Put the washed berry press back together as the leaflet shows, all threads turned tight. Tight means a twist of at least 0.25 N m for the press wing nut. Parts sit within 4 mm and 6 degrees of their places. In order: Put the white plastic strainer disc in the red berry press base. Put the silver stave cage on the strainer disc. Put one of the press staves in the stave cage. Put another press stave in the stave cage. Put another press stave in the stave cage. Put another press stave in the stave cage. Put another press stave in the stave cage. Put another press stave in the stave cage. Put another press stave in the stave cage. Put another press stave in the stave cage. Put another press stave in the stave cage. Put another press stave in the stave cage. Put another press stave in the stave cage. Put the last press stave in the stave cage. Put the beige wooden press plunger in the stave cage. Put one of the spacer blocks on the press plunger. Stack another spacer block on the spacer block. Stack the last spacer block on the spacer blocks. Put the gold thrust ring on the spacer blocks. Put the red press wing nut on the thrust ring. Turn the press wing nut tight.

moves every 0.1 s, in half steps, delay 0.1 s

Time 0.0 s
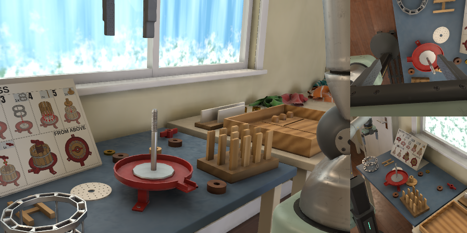C514 R478505426500600500429500570110e566450409

hold
B495500500
B482500500
B468500500
B461500500
B464500500
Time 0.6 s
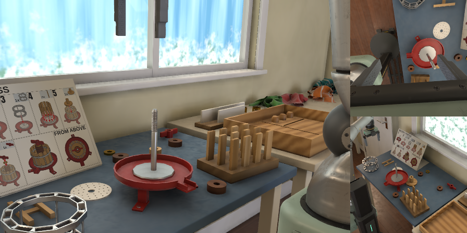C514 R484505433500600500429500570110e571450414

B477500500
hold
hold
hold
hold
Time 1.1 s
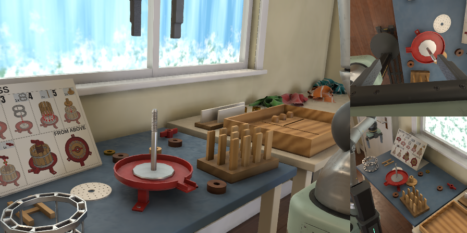C514 R490505438500600500429500570110e579450422

hold
R482502510503498497500
R461508522508496494500
R436526532513496487500
R424546539517494483500
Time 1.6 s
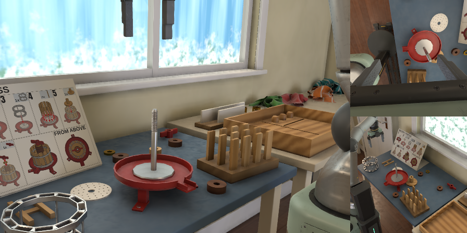C514 R484506442503600504427500569110e573451424

R429576540520492481500
R444598533520492481500
R456608525520492484500
R461612524520492484500
R464612522520492486500
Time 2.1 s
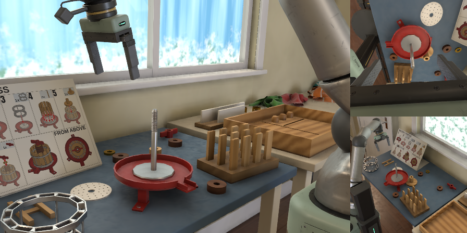C514 R467530451520595523423501563110e547462429

R463612525520492486500
R465612523521492485500e426562504
R464612522521492485500
R464610522520492486500
R464610522520492486500
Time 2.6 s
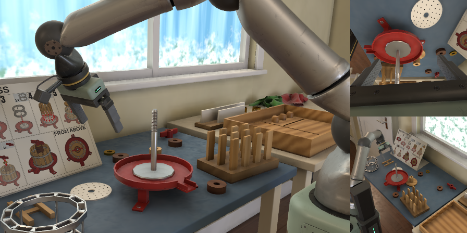C514 R457561457531585543418500558110e526478430

R464612522521492485500
R464612522521492488500
R465608521521492488500
R468600521520492489500
R476578515516494492500
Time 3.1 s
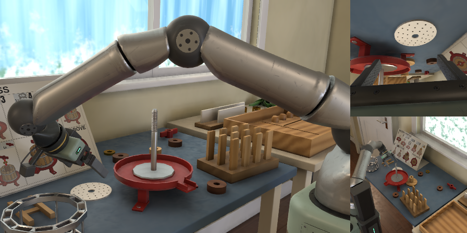C514 R447592463537570561414501552110e507506425

R484550508511496494500
R491524505
R497508503
R498500501501498502500
R500500500
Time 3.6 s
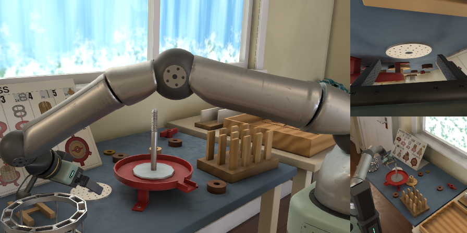C514 R444601465538564566413500550110e501522422

hold
hold
hold
R505512509
R508522516499502498500
R512526521
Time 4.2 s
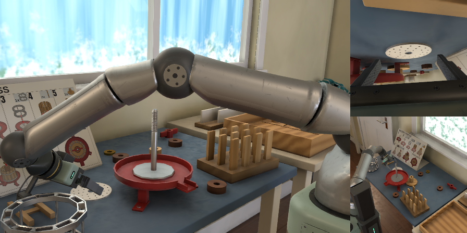C514 R444602465537564567413500549110e501521422

R512522521
R514512520
R511506517
R510502515
R509502514
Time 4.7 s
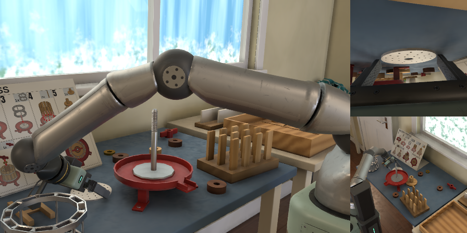C514 R447607471539564566413501550110e502522425

R505500509
hold
hold
R501500502500500500460
R500500500500500500460
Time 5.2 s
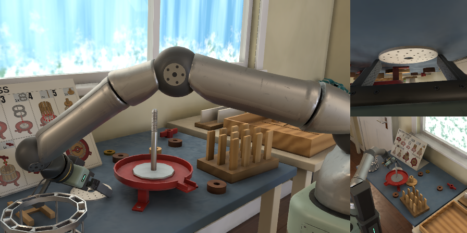C514 R448607473538564566413501550110e502521426

R500500500500500500460
R500500500500500500490
R500500500500500500490
R500500500500500500490
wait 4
R483496498
R466492497
R466490497
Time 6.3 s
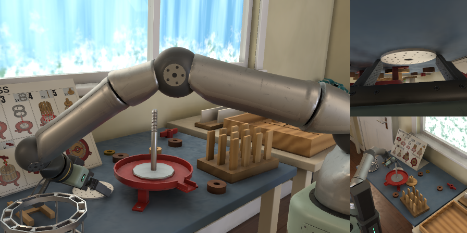C514 R447606473538564566413500550105e502522426

R475482497
R486462499500502500500
R497438500500504500500
R501412502500506500500e512454508
R503396500500508500500
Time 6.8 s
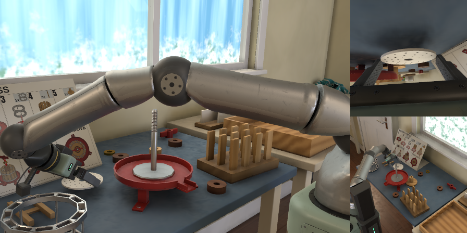C514 R441597472539564566414501551105e501524426

R511390501500508500500
R521390501500508500500
R534392503500508500500
R546398506500510500500
R563406508500510500500
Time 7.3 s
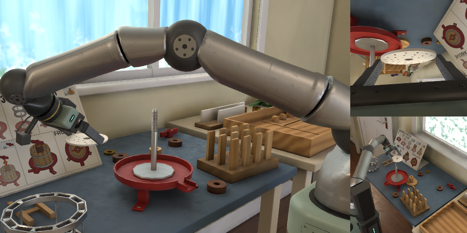C514 R446568472543565563418500557105e507506427

R576416508502508499500
R586426507502508499500
R592436508500510500500e573414507
R596444510500510500500
R593454509499508498500
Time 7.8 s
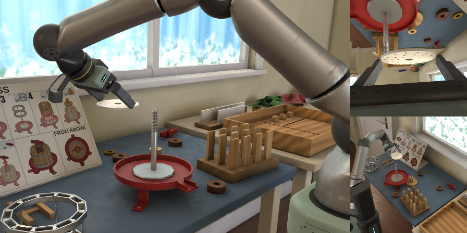C514 R467545475548565559423499563105e524480428

R583484507499508498500
R572518506500510500500
R544538503500508500500
R517540502500506500500
R503526500
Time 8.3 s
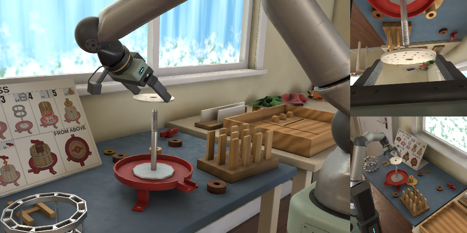C514 R488544477552565555428499569105e538468428

hold
hold
hold
hold
R500512500
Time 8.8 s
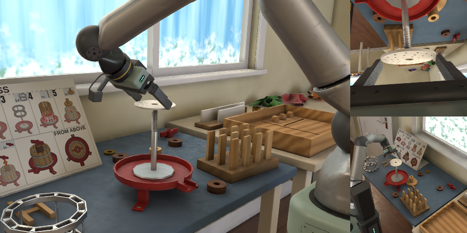C514 R488547477553565555429499570105e536469429

R500526500
R500542500499500498500
R500556500
R500574500
R500586500e466532512
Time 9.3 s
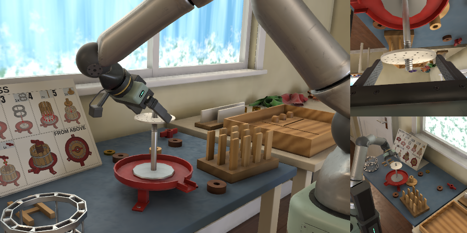C514 R488558477554565554429500570105e533472429

R500592500e465536513
R500594500e462540510
R502592499e462542508
R502586499e465544505
R500566500e473536504
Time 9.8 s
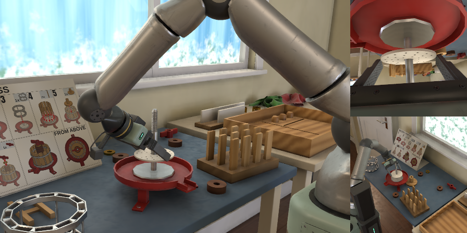C514 R489584477554565554429500570105e522483432

R500544500e483524504
R500522500e491512502
Re498502501
hold
hold
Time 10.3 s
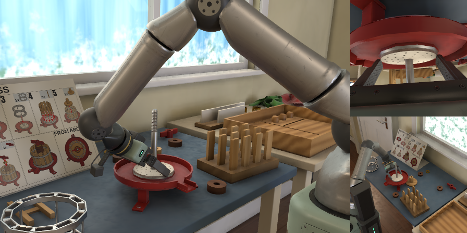C514 R488592477554565554429500570105e518488432

R502500499500500500510
hold
R500500500
hold
R500498500
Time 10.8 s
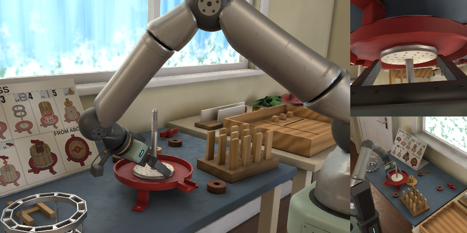C514 R489592477554565554429500570110e518488432

R496492495
R490486488497504503500
R480478470492514509500
R469470453487524516500
R456464430484532521500
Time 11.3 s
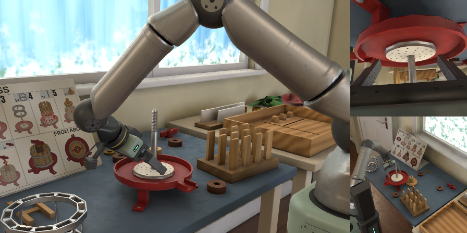C514 R485588472554569547434500575110e519487432

R443460415482540528460
R434462404481544534460
R432468401484546537460
R426476397486546537468
R425482399489546537500e508488488
